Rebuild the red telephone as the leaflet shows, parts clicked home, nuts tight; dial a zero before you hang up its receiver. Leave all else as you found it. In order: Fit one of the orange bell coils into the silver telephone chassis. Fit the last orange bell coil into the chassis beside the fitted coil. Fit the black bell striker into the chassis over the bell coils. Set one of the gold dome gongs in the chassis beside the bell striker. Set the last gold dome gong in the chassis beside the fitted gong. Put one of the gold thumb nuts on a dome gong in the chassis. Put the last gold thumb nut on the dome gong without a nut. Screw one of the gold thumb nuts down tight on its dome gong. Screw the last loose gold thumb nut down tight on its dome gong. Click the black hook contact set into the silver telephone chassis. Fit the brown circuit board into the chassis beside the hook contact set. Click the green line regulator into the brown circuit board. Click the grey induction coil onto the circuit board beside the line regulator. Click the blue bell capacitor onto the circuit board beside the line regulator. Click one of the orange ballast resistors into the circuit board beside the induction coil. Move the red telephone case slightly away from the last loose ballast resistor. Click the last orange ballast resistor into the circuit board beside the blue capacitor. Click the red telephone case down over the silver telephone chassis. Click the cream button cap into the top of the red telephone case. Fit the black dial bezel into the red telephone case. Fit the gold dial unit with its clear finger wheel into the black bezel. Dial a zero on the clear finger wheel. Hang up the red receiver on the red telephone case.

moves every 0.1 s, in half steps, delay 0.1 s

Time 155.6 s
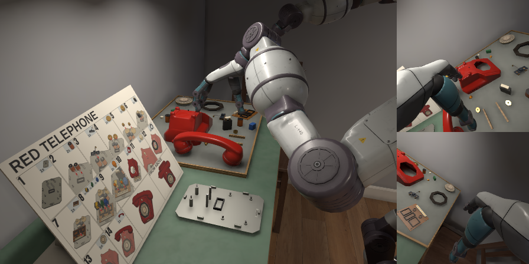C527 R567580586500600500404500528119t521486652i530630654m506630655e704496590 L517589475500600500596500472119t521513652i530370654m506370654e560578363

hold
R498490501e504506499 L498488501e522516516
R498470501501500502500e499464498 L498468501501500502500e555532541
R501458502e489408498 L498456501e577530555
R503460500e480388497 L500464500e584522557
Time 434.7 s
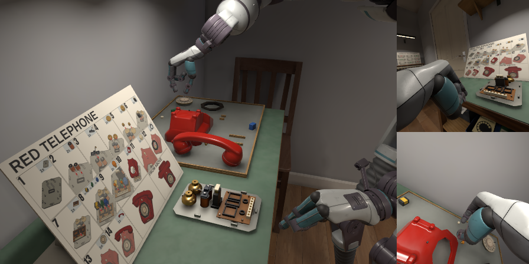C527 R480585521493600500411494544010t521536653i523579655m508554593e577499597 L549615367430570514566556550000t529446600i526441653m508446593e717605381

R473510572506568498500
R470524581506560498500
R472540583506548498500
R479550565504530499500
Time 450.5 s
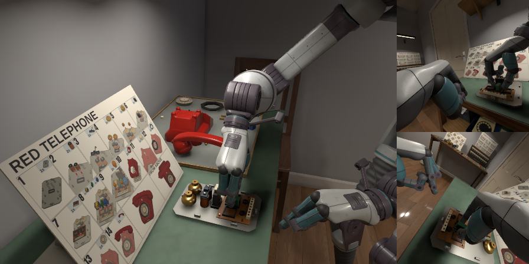C527 R520616394499600494461494408007t521539653i524577654m509555587e570582527 L548615367430570514566556550000t529446600i526441653m508446593e717605381

R500492500t500501500m500500504
Rt500504500i500497500
Rt500504500
Rt500504500
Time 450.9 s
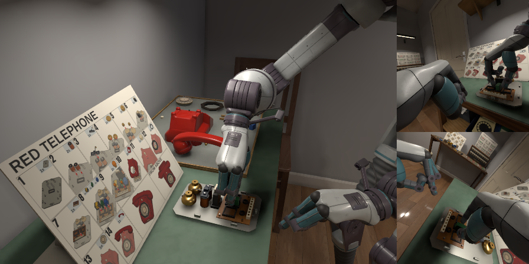C527 R520615394499600494461494408004t521541653i524576654m509554593e570582527 L549615367430570514566556550000t529446600i526441653m508446593e717605381

Rt500504500i500497500
Rt500504500
Rt500499500i500499500
Rt501515495i502486495m500500498
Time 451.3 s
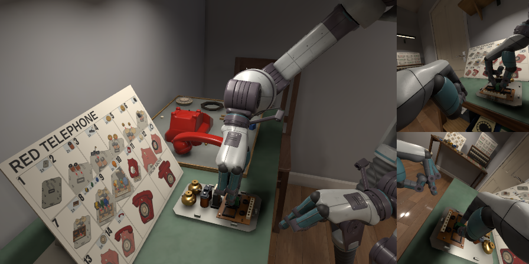C527 R520615394499600494461494408000t521544653i524574655m509554593e570582527 L549615367430570514566556550000t529446600i526441653m508446593e717605381

Rt504531487i506471487m500499496
Rt506543478i508461478
Rt506541479m500500496
Ri508461479m500500496
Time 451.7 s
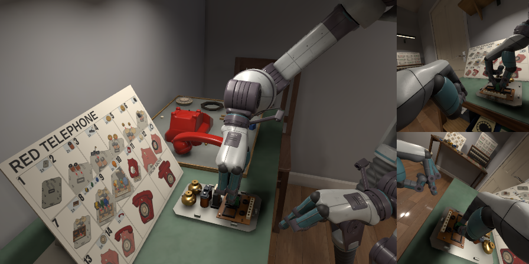C527 R520615394499600494461494408000t521547652i524572654m509554589e570582527 L549615367430570514566556550000t529446600i526441653m508446593e717605381

Rm500500496
R500506500m500500496
R500514500m500500496
R500520500
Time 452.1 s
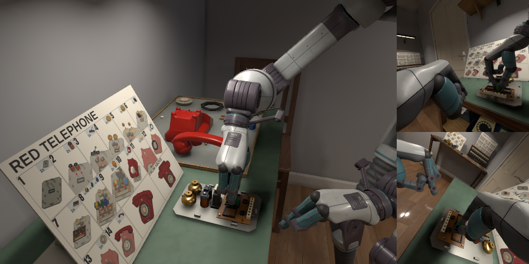C527 R520615394499600494460494408000t521547652i525572654m509554584e570582527 L549615367430570514566556550000t529446600i526441653m508446593e717605381

R500526500m500500496
R499532498
R499538498
R500538500m500502498
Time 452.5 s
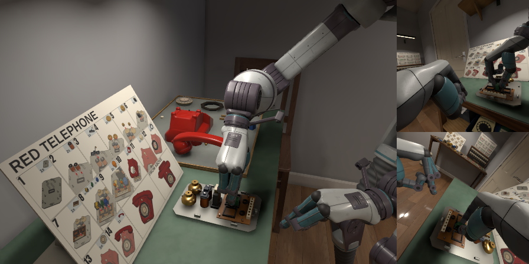C527 R520615394498600493460493408000t521547652i525572654m509554580e570582527 L549615368430570514566556550000t529446600i526441653m508446593e717605381

hold
hold
hold
R499528498
R499520498
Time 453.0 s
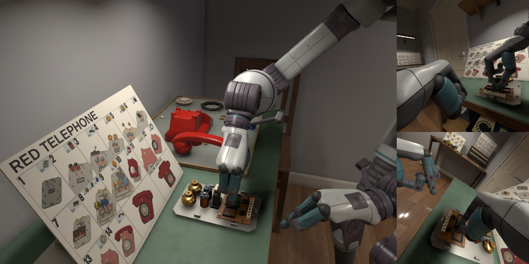C527 R520616394499600493460493408000t521548652i525572654m509556578e570582527 L549615368430570514566556550000t529446600i526441653m508446593e717605381

R499512498
R499504498502500499500t505531486i506469485
Rt501511496i501489496
Rt500500499i500501500
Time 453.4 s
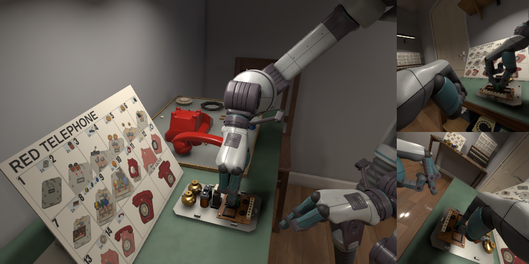C527 R520615394499600494460494408000t521547652i524572654m509556578e570582527 L549615367430570514566556550000t529446600i526441653m508446593e717605381

Rt500500499
R500504500t500500499i500501500
Rt500501500
Rt500498500i500502500
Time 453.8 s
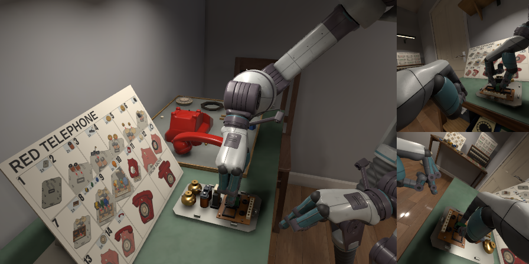C527 R520616394499600494460494408001t521544652i524574654m509556578e570582527 L548615367430570514566556550000t529446600i526441653m508446593e717605381

Ri500503500
Rt501498500i500503500
Ri500501500m500500501
Rt500496501i499501500m500499506
Rt500496501m500499507
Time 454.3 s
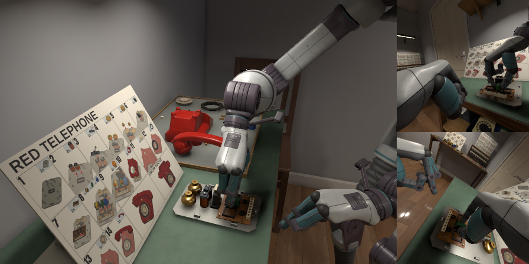C527 R520616394499600494460494408004t521542652i524577654m509556579e570582527 L548615367430570514566556550000t529446600i526441653m508446593e717605381

Ri499501501m500500506
R500500500t500495501i499503501m500498506
R500484500t500493500i499506500m500499505e491492504
R501464504t500491501i499508500m499500506
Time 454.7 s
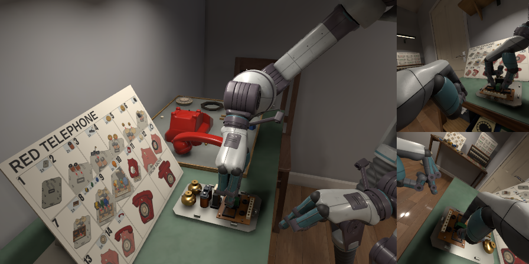C527 R520615394499600494460494408009t521537653i523579655m509554587e569581527 L549615367430570514566556550000t529446600i526441653m508446593e717605381

R502440523i499507500m500500503
R506426548m500500503
R509428580
R508440606
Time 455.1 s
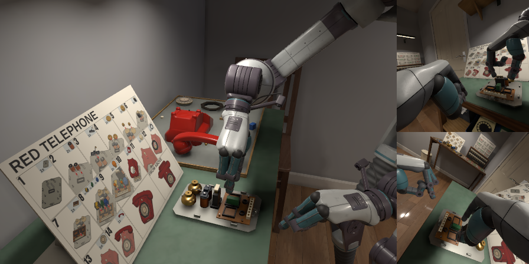C527 R521602401499600494460494408021t521529654i522587655m509554592e567576536 L548615367430570514566556550000t529446600i526441653m508446593e717605381

R504454621
R496466627
R485476628502498499500
R472482625
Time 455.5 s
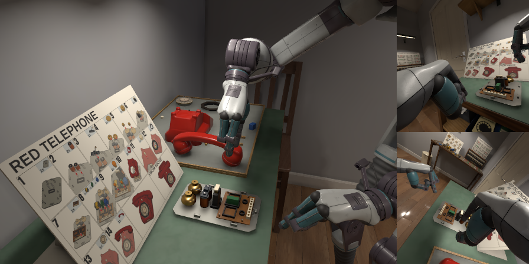C527 R521592427498600493460493408021t521529654i522587655m509554593e572565560 L549615367430570514566556550000t529446600i526441653m508446593e717605381

R454488620
R437490613502500499500
R416490599
R400490581
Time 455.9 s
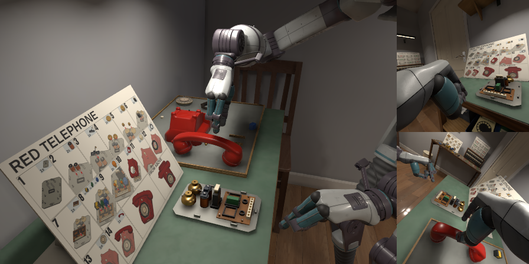C527 R510589452498600494461494408021t521529654i522587655m509554593e576552577 L549615367430570514566556550000t529446600i526441653m508446593e717605381

R387490558
R379492542503500500500
R373496523
R369500511
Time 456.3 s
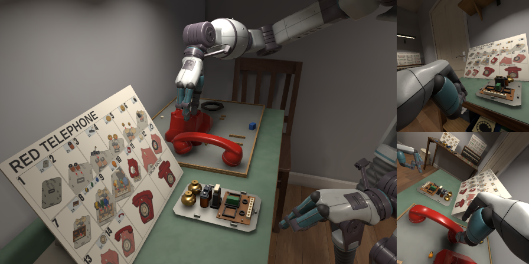C527 R486587464499600495462495408021t521529654i522587655m509554593e569550571 L549615367430570514566556550000t529446600i526441653m508446593e717605381

R371506500502500503500
R378512493
R399520487
R426524487
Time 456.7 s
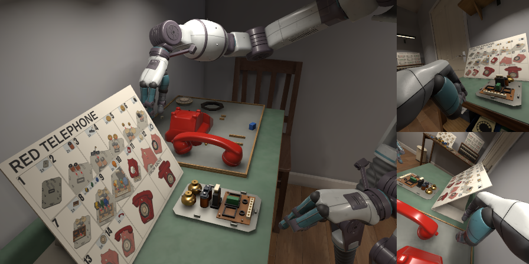C527 R459589464499600495462495408021t521529654i522587655m509554593e556551554 L548615367430570513566556550000t529446600i526441653m508446593e717605382

R456524490
R476522495
R489518498
R496512498
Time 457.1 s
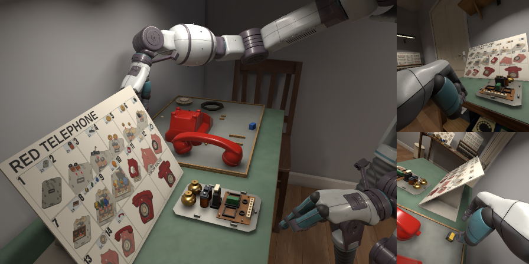C527 R450593462499600495462495408021t521529654i522587655m509554593e553552548 L549615367430570514566556550000t529446600i526441653m508446593e717605381

hold
R502504499
hold
hold
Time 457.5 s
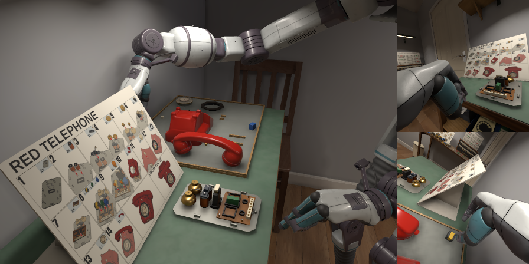C527 R450595462498600496462495408021t521529654i522587655m509554593e553553548 L549615367430570514566556550000t529446600i526441653m508446593e717605381

hold
R500514500500504500500
R502530499500508500500
R504546499500514500500
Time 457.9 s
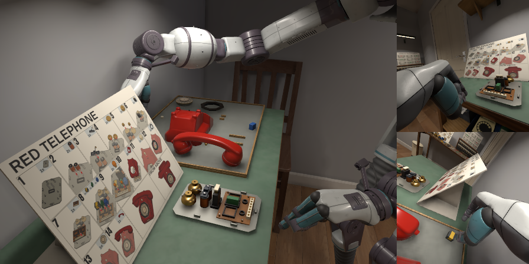C527 R450598462498600496459495409021t521529654i522587655m509554593e554554548 L549615367430570514566556550000t529446600i526441653m508446593e717605381

R506556498500520500500e520520510
R506562498500516500500e519520506
R503560500498508501500
R500548500
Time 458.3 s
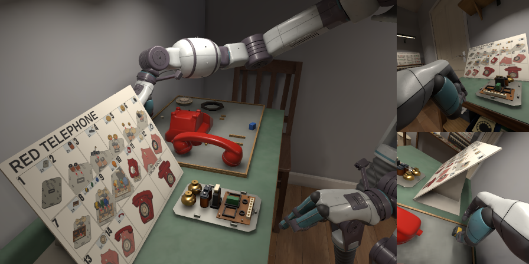C527 R451610462498600496450495414021t521529654i522587655m509554593e558558548 L549615367430570514566556550000t529446600i526441653m508446593e717605381

R500534500
R500520500
R500514500
R500508500
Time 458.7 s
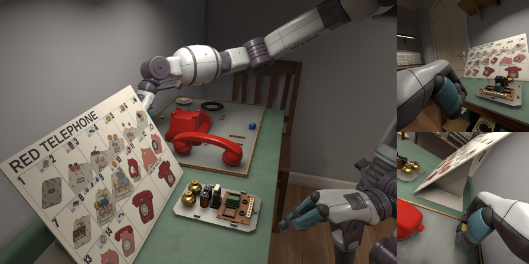C527 R451616462498600495450495414021t521529654i522587655m509554593e559560547 L549615367430570514566556550000t529446600i526441653m508446593e717605381

hold
hold
Rt501507500i501495500
Rt501508500i501494500
Ri501494500
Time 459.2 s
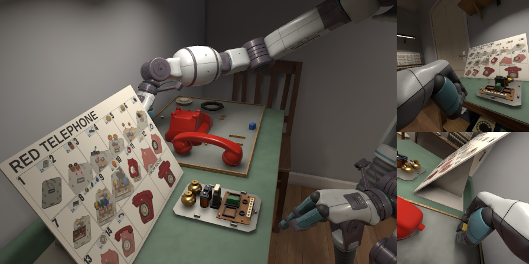C527 R451616462498600495450495414017t521532654i523585655m509554593e559561547 L549615367430570514566556550000t529446600i526441653m508446593e717605381

Rt500506500i501494500
Rt499501499i500494500
Ri500494500
Rt500507498i500495498
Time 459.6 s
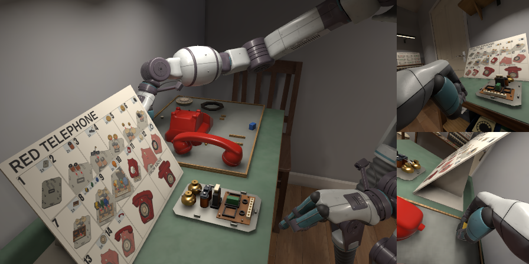C527 R451616462497600495450495414009t521537654i523579655m509554593e559561547 L549615367430570514566556550000t529446600i526441653m508446593e717605381

Rt502518495i502487495m500500497
Rt503528492i503480492m500499496
Rt503527491i504477492
Rm500500496
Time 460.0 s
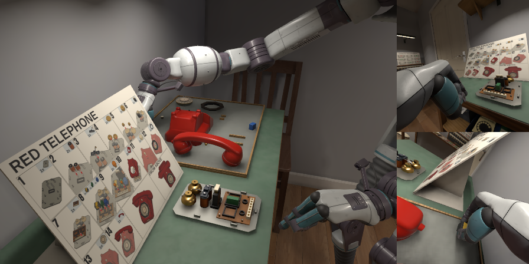C527 R451616462498600495450495414006t521539653i523578654m509554590e559561547 L549615367430570514566556550000t529446600i526441653m508446593e717605381

Ri504476491m500500496
Rm500500496
Rm500500496
hold
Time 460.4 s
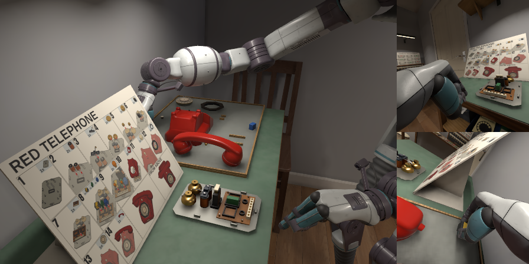C527 R451616462498600495450495414005t521540653i523578654m509554585e559561547 L549615367430570514566556550000t529446600i526441653m508446593e717605381

Rm500500496
hold
Rm500501497
hold
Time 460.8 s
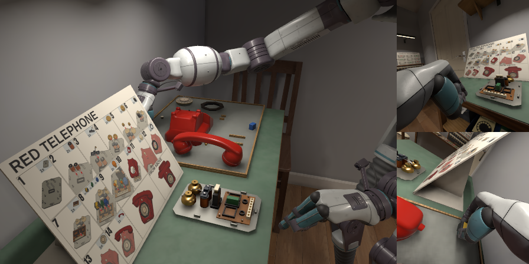C527 R451616462498600495450495414006t521540653i523578654m509554581e559561547 L549615367430570514566556550000t529446600i526441653m508446593e717605381

R500498500
Rt504525491m500501499
R500498500
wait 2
R500490500
R500478500
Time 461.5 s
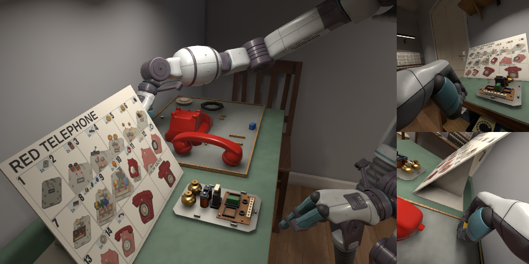C527 R451616462498600495450495414006t521540653i523578654m509556579e559560547 L549615367430570514566556550000t529446600i526441653m508446593e717605381

R503466500
R507458500
R521444502
R541430502500504500500
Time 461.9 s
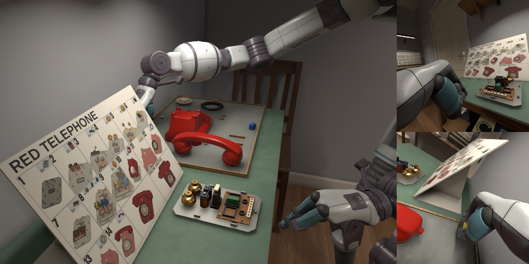C527 R452608462497600495450495414006t521540653i523578654m509556579e559558551 L548615367430570514566556550000t529446600i526441653m508446593e717605381

R570432504500512500500
R593442501499520498500
R608458498500530497500
R612470490500538497500
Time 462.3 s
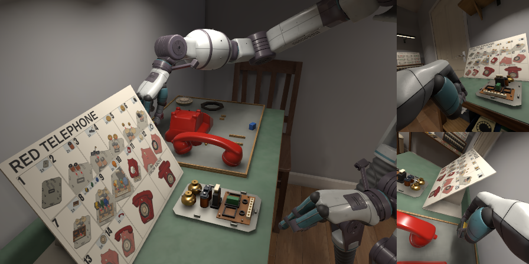C527 R468594462497600496440495420006t521540653i523578654m509556579e567555565 L549615367430570514566556550000t529446600i526441653m508446593e717605381

R613482482500540497500
R613492474500542497500
R609498462502542499500
R603504451502542499500
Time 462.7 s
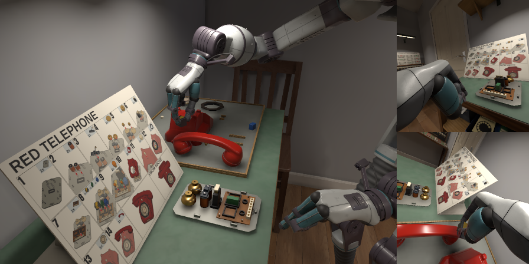C527 R492591458496600497418495442006t521540653i523578654m509556579e577559571 L549615367430570514566556550000t529446600i526441653m508446593e717605381

R595506437502542499500
R586506424502544499500
R573506410502544499500
R558506400502542499500e481576360
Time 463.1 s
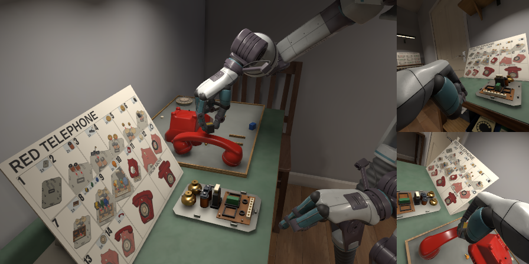C527 R512592445495600498404495472006t521540653i523578654m509556579e579576554 L549615368430570514566556550000t529446600i526441653m508446593e717605381

R544506391503542498500e476564342
R530508386504542499500e476552329
R517510381504544499500e483540324
R508514382503542498500e487528331
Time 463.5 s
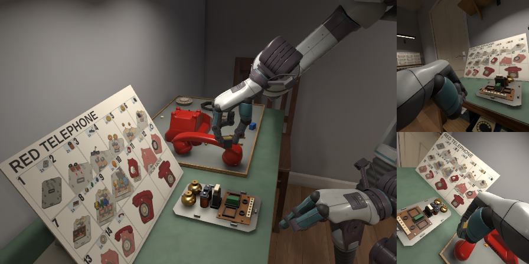C527 R520593422495600499400495503006t521540653i523578654m509556579e575587520 L548615367430570513566556550000t529446600i526441653m508446593e717605382

R502514402502532499500e499518360
R498516422503524500500e532530378
R493516436501520502500e567542374
R494522435501520502500t505524492e565534383
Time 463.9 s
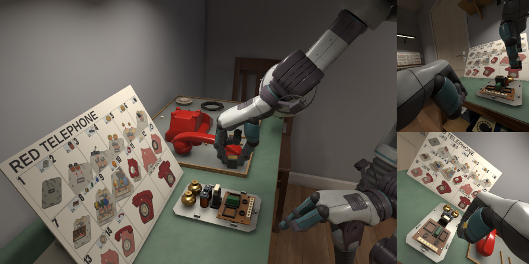C527 R520596403496600501404496526006t521540653i523578654m509556579e581594491 L548615367430570514566556550000t529446600i526441653m508446593e717605382

R492536422501518502500
R488548419501512502500
R489554441
R492548466500502500500
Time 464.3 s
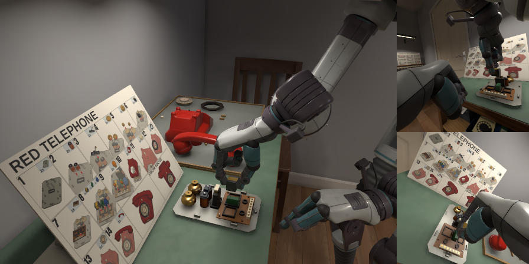C527 R519604388496600502407496537006t522540653i523578654m509556579e587595475 L549615367430570514566556550000t529446600i526441653m508446593e717605382

R497536485
R500524493
R500516497
R499510498
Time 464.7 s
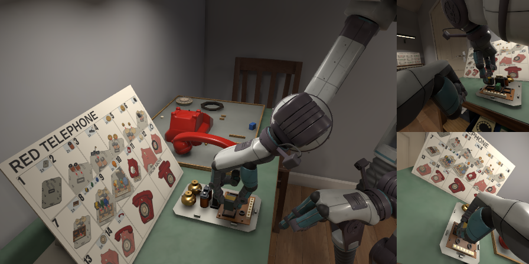C527 R518611385496600502408496538006t523540653i523578654m509556579e589596473 L549615367430570514566556550000t529446600i526441653m508446593e717605381

hold
hold
hold
hold
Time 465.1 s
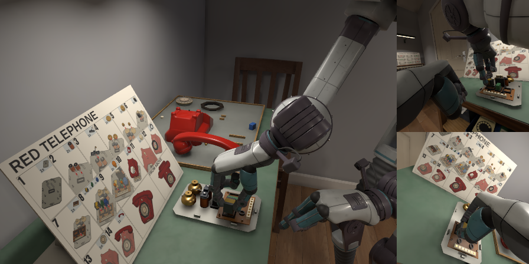C527 R518612384496600502408496538006t523540653i523578654m509556579e589596474 L549615367430570514566556550000t529446600i526441653m508446593e717605381

hold
R500502500504494499500
R503506500507492500500
R503506500506494498500
R500506500
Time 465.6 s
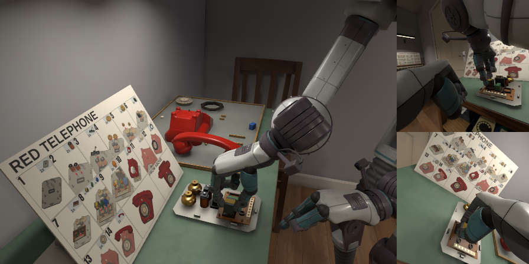C527 R518613385497600505406495534006t523540653i523578654m509556579e588596474 L549615367430570514566556550000t529446600i526441653m508446593e717605381

R499504498500498500500
R500506500
hold
R500502500
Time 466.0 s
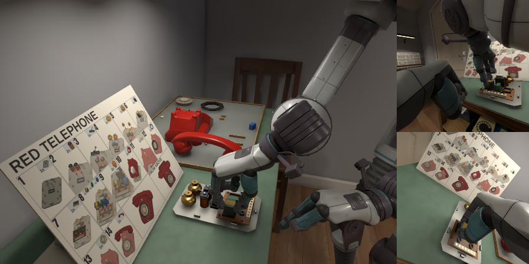C527 R518614385497600506406495533006t523540653i523578654m509556579e589596474 L549615367430570514566556550000t529446600i526441653m508446593e717605381

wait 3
Rt502519494i503482494
Rt501506498i501494498
Rt500499500i500501500
hold
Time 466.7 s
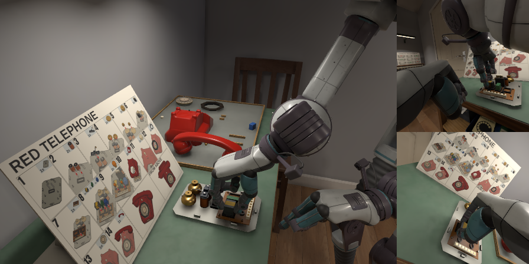C527 R518614385497600506406495533008t522538653i523579654m509556579e589596474 L549615367430570514566556550000t529446600i526441653m508446593e717605381

hold
Rt500499500i500501500
Rt500497500i499502500
Ri499503500
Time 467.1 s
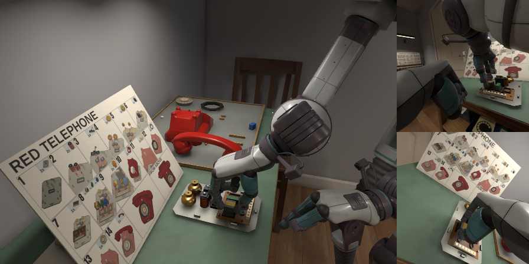C527 R518614385497600506406495533011t522536653i523581655m509556579e589596474 L549615367430570514566556550000t529446600i526441653m508446593e717605381

Ri500502500
Rt500498500m500499506
R500498500m500498509
R500488500m500498509e490494500
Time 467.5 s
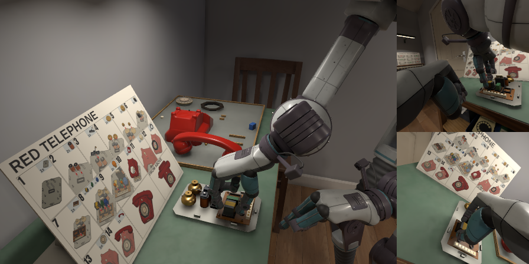C527 R518614385497600506406495533014t522534653i523583655m509554584e589596474 L549615367430570514566556550000t529446600i526441653m508446593e717605381

R500478500m500500507
R500472500m499501504
R500476500m499500503
R500484500m500501502
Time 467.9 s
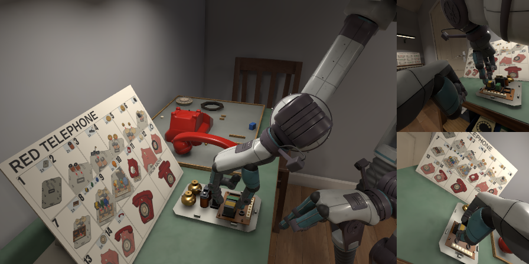C527 R518609385497600506406495533014t522534653i523583655m508554591e586595474 L549615367430570514566556550000t529446600i526441653m508446593e717605381

hold
Rt499500500
R500500500m500500501
Rt500502500i500499500
R501500502t500505500i500495500
R501500504500500503500
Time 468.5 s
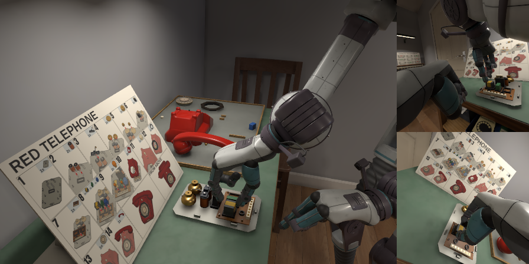C527 R518608385497600506406495533012t522535653i523581655m509554593e586594474 L549615367430570514566556550000t529446600i526441653m508446593e717605381

R502500506498500504500t500504500i500495500
R502500506497500502500t500504500i501495500
R502500506497500502500t500504500i501495500
R501500504498500504500t500504500i501495500
